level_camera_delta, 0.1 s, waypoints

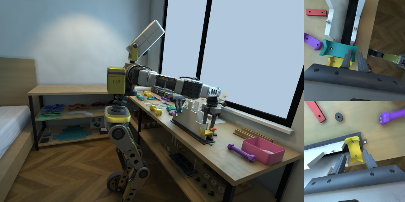R 382 355 880, -1 100 0, 41 0 -91, 52. L 232 337 1102, 17 91 -38, -91 0 -42, 20. Base. Camera 471, 2 25 97, 100 -8 0

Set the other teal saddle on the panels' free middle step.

R500500500500500499500 L498465506500500499500
